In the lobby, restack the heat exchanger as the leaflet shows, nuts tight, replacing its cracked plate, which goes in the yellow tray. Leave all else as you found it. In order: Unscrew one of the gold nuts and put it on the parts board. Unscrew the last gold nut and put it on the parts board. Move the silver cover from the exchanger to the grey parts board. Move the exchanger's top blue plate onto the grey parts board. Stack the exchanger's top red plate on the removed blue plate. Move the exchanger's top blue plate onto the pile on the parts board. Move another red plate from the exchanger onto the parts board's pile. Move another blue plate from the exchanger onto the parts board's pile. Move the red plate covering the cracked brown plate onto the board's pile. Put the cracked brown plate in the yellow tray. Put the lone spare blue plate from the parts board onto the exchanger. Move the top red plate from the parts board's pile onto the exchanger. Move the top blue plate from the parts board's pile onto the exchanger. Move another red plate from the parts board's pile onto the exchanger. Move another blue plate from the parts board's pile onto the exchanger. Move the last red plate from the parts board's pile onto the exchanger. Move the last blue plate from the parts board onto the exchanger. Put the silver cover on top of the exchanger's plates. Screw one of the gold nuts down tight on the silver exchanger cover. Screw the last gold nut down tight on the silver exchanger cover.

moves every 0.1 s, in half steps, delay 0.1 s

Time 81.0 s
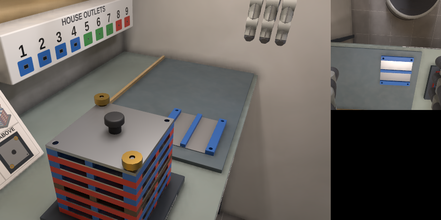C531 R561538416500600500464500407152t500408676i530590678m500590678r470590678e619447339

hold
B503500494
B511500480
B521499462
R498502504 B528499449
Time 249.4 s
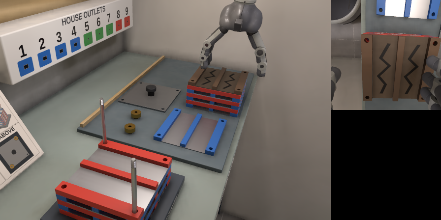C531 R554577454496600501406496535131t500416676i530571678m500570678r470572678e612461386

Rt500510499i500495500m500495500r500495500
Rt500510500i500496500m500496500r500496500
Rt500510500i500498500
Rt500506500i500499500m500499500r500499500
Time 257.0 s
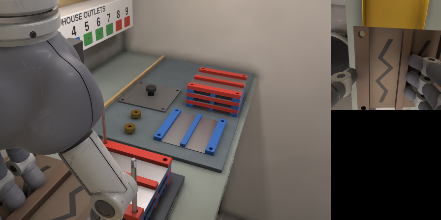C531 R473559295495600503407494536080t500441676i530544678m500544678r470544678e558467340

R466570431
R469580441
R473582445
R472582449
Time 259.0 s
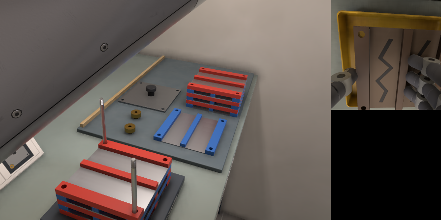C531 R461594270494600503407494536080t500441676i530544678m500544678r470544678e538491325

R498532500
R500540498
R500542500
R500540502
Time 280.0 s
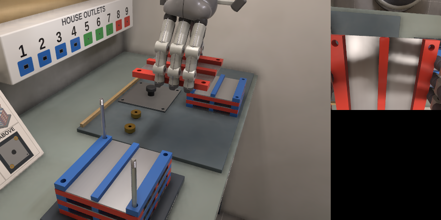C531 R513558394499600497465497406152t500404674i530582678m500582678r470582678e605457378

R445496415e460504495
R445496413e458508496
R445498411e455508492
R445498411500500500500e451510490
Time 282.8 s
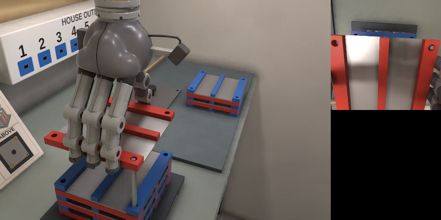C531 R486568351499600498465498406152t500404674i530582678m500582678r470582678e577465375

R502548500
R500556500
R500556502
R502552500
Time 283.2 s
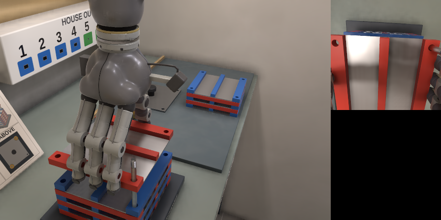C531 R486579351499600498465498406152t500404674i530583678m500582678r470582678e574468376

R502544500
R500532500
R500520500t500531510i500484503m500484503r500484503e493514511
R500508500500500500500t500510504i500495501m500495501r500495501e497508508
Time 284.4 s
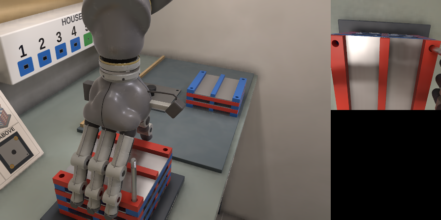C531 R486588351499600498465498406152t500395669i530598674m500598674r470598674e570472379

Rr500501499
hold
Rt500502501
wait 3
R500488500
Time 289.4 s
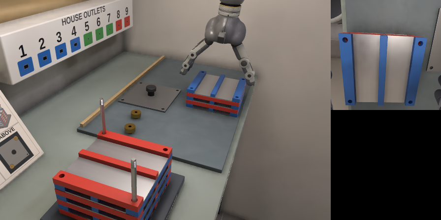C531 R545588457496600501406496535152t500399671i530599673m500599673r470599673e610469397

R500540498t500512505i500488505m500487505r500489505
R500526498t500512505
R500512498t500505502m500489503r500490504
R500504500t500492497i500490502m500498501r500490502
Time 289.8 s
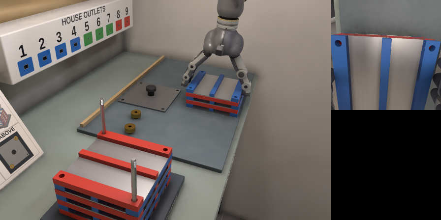C531 R545596457496600501406496535152t500407675i530590677m500589677r470590677e609473400

Rt500493497i500497501m500498501r500498501
Rt500509504i500493503m500493503r500495502
Rt500529510i500490504m500484505r500491504
Rt500536511i500478506m500478505r500479505
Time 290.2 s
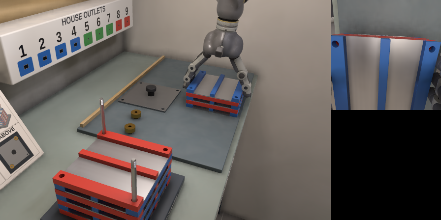C531 R545596457496600501406496535152t500402673i530586678m500586678r470586678e609473400

Ri500478505
R498490500t500538510i500473503m500474503r500474503
R496476496i500474503r500476503
R489456483m500476503e508480481
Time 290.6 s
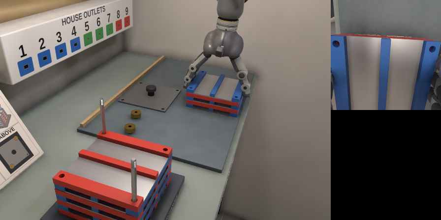C531 R545595457496600501406496535152t500404674i530583678m500583679r470583679e609471399

R481442466i500477504m500478504r500478504
R466440447
R454446428
R451450421
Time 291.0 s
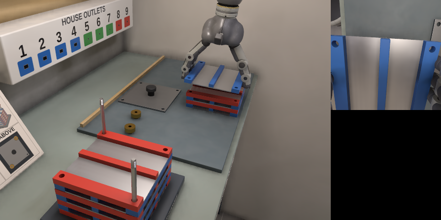C531 R539583447496600502406495535152t500404674i530583678m500583678r470582678e608464390

R451450421
R451450421
R451450421498500498500
R451450419
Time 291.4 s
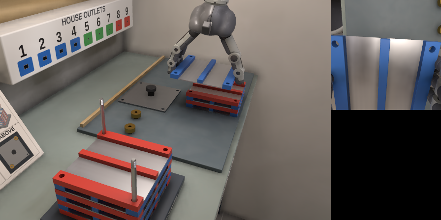C531 R530573432496600502406495535152t500404674i530583678m500583678r470582678e606459382

R451452419e489482465
R451456419e489486469
R449460419e484488471
R447468417e480492472
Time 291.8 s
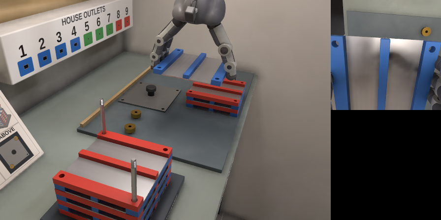C531 R518562412497600502406496535152t500404674i530583678m500583678r470582678e602454371

R447478413e478496478
R445486411
R443492411
R443496411t500538511m500477504
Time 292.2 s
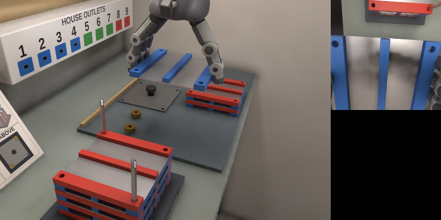C531 R507558394497600501406497535152t500404674i530583678m500583678r470582678e598453367

R445498413
R445498413498500498500
R445498411
R443498411e456516494
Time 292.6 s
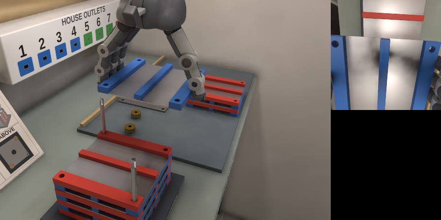C531 R495557374498600501406498535152t500404674i530583678m500583678r470582678e589455365

R447500413e454518494
R454508424e457518492
R463518439e460518495
R477524464
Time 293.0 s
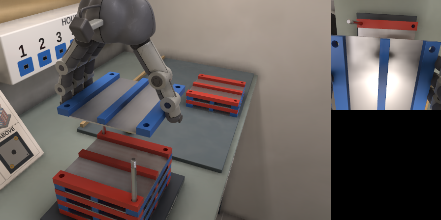C531 R483558354499600501406498535152t500404674i530583678m500583678r470582678e576460363

R491522487
R498512498
hold
hold
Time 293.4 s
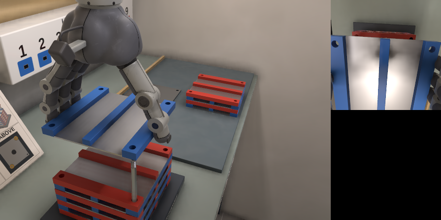C531 R481562351498600501406498535152t500404674i530583678m500583678r470582678e574461363

hold
hold
Rt500537511i500476504
R500502500
R502504500502498502500
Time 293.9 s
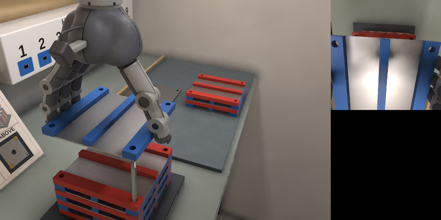C531 R481563350498600500406498535152t500403674i530583678m500582678r470582678e575461363

R502506500
R502506500
R500508500
R500510500
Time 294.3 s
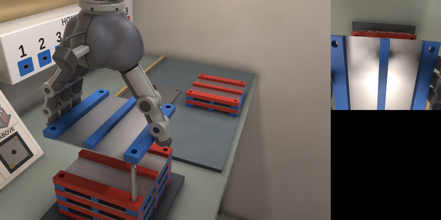C531 R481564350497600501406497534152t500403673i530583678m500582678r470582678e575461364

R500510500
R500508500
R500506500
hold
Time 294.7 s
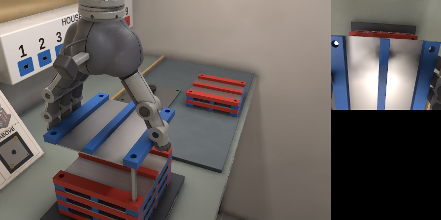C531 R481566350497600501406497534152t500403673i530583678m500582678r470582678e574462364

hold
hold
R500512500t500536510m500476504
R502526500
R500542500
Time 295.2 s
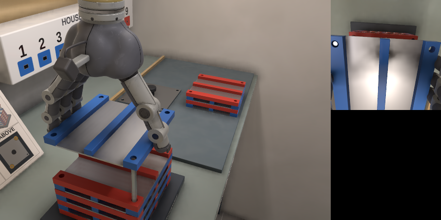C531 R481568350497600501406497534152t500403673i530583678m500582678r470582678e573462364

R500554500
R500560500
R500556500
R500538500
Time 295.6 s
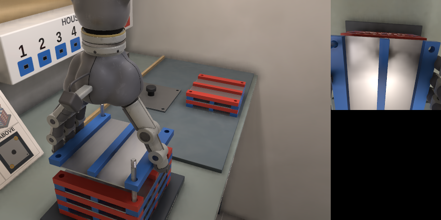C531 R481581350497600501406497534152t500403673i530582678m500582678r470582679e568467366

R502522500t500527510i500483504m500483504r500484504
R502510500t500509504i500494502m500494502r500495502
Rt500499500i500501500m500501500r500501500
Rt500498499i500502500m500502500r500502500
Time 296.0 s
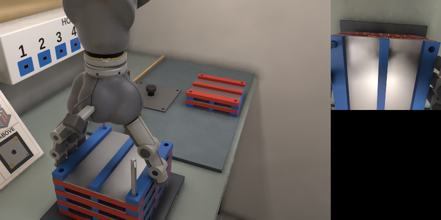C531 R481585350497600501406497534152t500402673i530583678m500582678r470582679e567467367

Rt500498499i500503500m500503500r500503500
Rt500497498i500504500m500504500r500504500
Rt500492494i500514495m500514495r500514495
Rt500494495
Rt500499499
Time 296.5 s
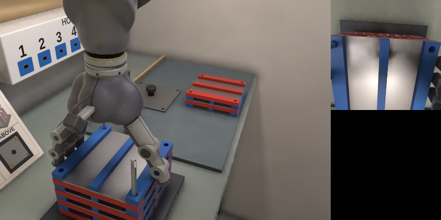C531 R481585350497600501406497534152t500398670i530590677m500589677r470589678e567467367

Rt500503503
Rt500504503i500501500
hold
hold
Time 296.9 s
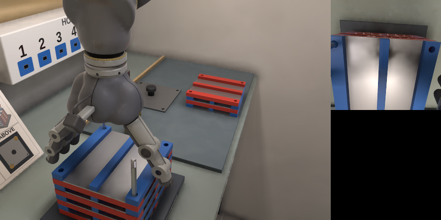C531 R481585350497600501406497534152t500398670i530599673m500598673r470598674e567467367

hold
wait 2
R500488500
R500472500
R500450500e518486498
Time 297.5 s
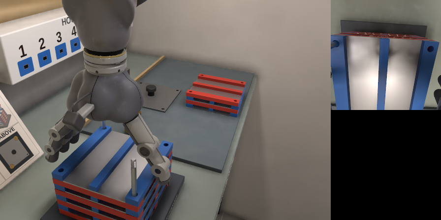C531 R481583350497600501406497534152t500398670i530599673m500599673r470598674e567467367

R502434502
R502422502
R504416504500498498500
R514422521500490498500
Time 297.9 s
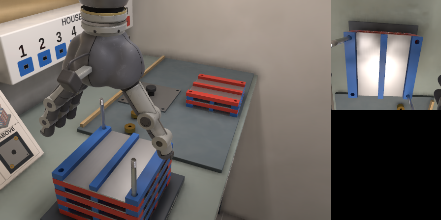C531 R481566351497600501406497534152t500398670i530599673m500599673r470598674e575461364

R528436545500480500500
R546464568500472500500
R555490581500466498500e552486523
R557500587500464498500
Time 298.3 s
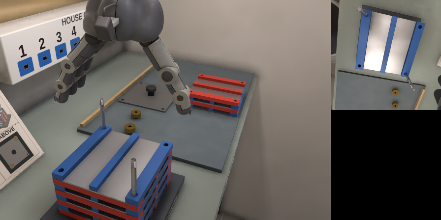C531 R489557362496600501402496517152t500398670i530599673m500599673r470598674e583457364

R558502589498464498500
R559502587498464500500
R559502587500464500500
R559504585500466498500
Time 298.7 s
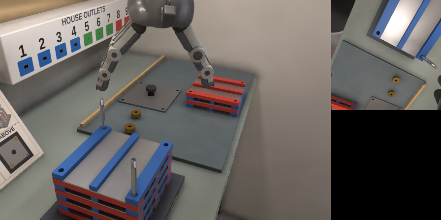C531 R501557382496600499401496488152t500398670i530599673m500599673r470598674e595454369

R559506587500466498500e538502525
R557510587500464500500e536506529
R557516587500464500500e533508531
R555526583502466498500e529512535
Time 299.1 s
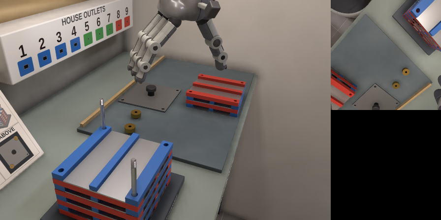C531 R515560404496600498409495458152t500398670i530599673m500599673r470598674e605455375

R555532581502466498500
R555536581500466500500
R553538581500466500500
R553538581500466500500
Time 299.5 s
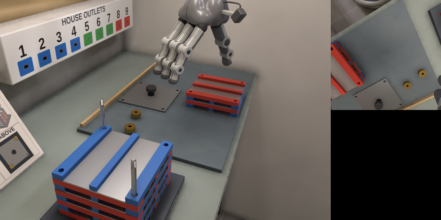C531 R528568422497600497424496435152t500398670i530599673m500599673r470598674e611459385

R553538581500468500500
R555540581502468500500
R553538581502468500500e528536547
R553538579500468500500
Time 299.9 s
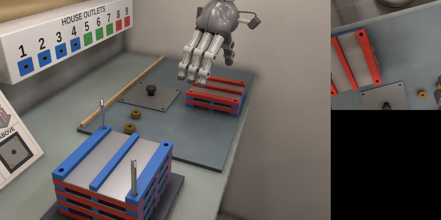C531 R539576440497600496443495418152t500398670i530599673m500599673r470598674e618467395

R553540579500468500500
R546540568502472500500
R534538553502478500500
R521532532502486498500
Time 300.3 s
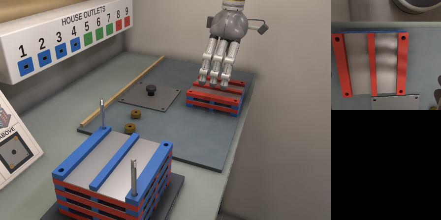C531 R549585455498600495462495408152t500398670i530599673m500599673r470598674e622475404

R511524517502494498500
R502512504
hold
hold
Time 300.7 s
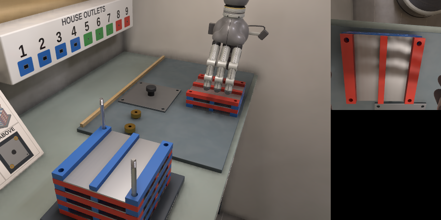C531 R551588458499600496465496406152t500398670i530599673m500599673r470598674e622477405

R500500498500500500500
hold
R500504500
R500514500
R500530500
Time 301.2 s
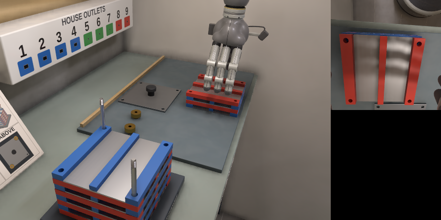C531 R551589457499600496465496406152t500398670i530599673m500599673r470598674e622477405

R498544502
R498544502t500508505i500491505m500493505r500491505
R498532500t500512506i500487505m500489505r500488505
R500520498t500512505i500488504m500488504r500488504
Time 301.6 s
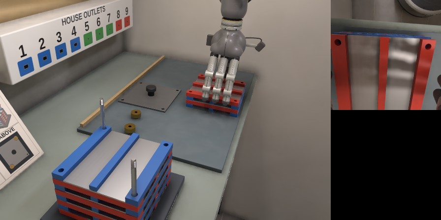C531 R550599458499600496465495407152t500403673i530592677m500594676r470592677e620481409

Rt500502501i500490502m500487502r500490502
Rt500496498i500499501m500495501r500499500
Rt500510505i500493503m500495503r500495503
Rt500528509i500488504m500491504r500489504
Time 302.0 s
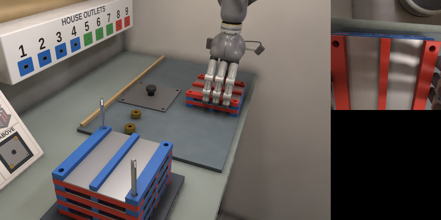C531 R550599458499600496465496406152t500403673i530587678m500586678r470587678e620482409

Rt500540511i500480505m500484505r500480505
Ri500480505m500483505r500480505
R500496498t500540510i500475504m500478504r500476504e508502501
R498484498
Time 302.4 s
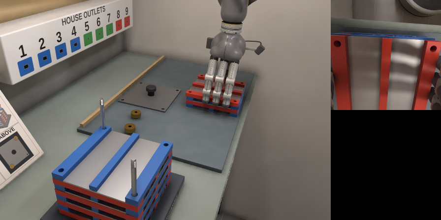C531 R550599458499600496465496406152t500407675i530586679m500586679r470586679e620481409

R495466490
R484448475
R472440455
R461442436
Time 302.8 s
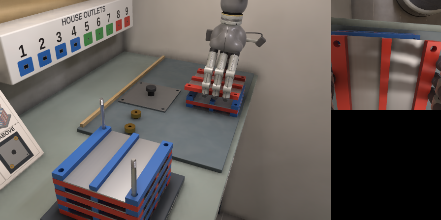C531 R547589452498600496465496406152t500406675i530585678m500585678r470585678e620476404

R454446424500500500500
R451448419e485464463
R451448421e485468465
R450448423e481468462
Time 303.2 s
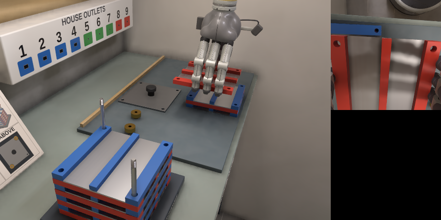C531 R537577435498600497465496407152t500406675i530585678m500585678r470585678e617467395

R451448421e479470462
R453450420500500500500e479472462
R451450419e479476464
R451452419
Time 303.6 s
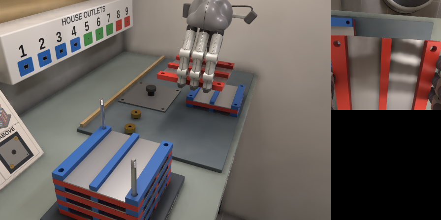C531 R526566417498600497465497407152t500406675i530585678m500585678r470585678e613460386

R451458419
R449464417
R445474413
R443484411500498500500
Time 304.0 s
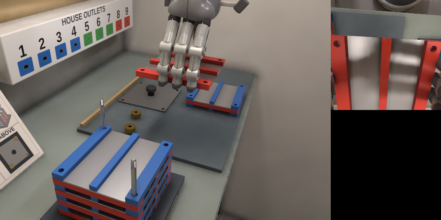C531 R514558398499600497465497407152t500406675i530585678m500585678r470585678e606457379

R445492411
R445496411500500500500e458506494
R443498411
R443498411
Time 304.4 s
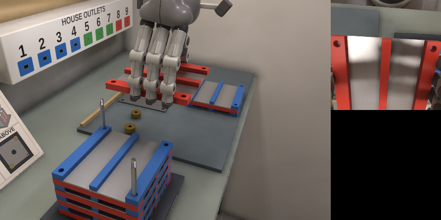C531 R502557378499600498465497406152t500406675i530585678m500585678r470585678e597458377

R446498409
R446496409
R451504419
R458514432
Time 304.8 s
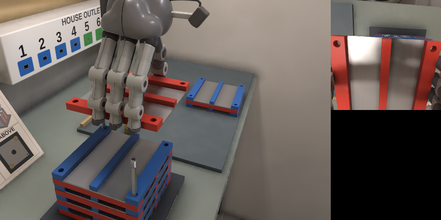C531 R491558358500600498465498406152t500406675i530585678m500585678r470585678e585460373

R470520451500498500500
R484524475e476516504
R495518492500500502500e491510509
R500508500t500540510i500475505m500480504
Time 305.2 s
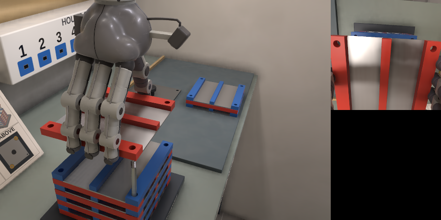C531 R486562351500600498465498406152t500406675i530585678m500585678r470585678e578464373

hold
hold
R502502502
R504504504498498502500
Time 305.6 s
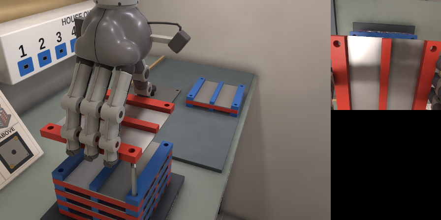C531 R486563351499600498465498406152t500406675i530585678m500585678r470585678e579464374

R504504504
R502506502
R500508500
R500510500
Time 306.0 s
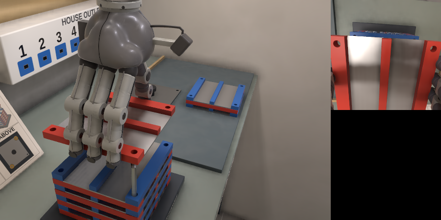C531 R487564352499600497466497406152t500406675i530585678m500585678r470585678e579464375

R500510500
R500510500
hold
hold
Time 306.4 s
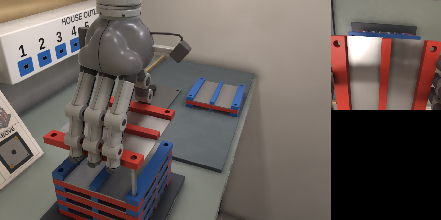C531 R487567352499600497466497406152t500406675i530585678m500585678r470585678e578465375

hold
hold
R500508500
R500520500
R500536500
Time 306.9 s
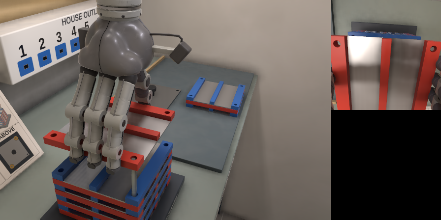C531 R487568352499600497466497406152t500406675i530585678m500585678r470585678e578465375

R502548500
R502550500
R500544500
R500532500
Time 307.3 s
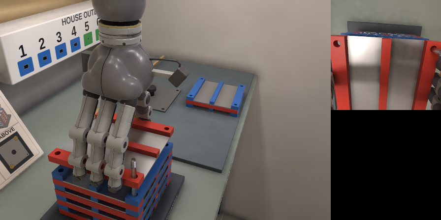C531 R487578352499600497466497406152t500406675i530585678m500585678r470585678e574469378

R500522500t500529509i500481505m500486504r500483504
Rt500509504i500494502m500495502r500494502
Rt500499500i500501500m500501500r500501500
R500500500t500498499i500502500m500502500r500502500
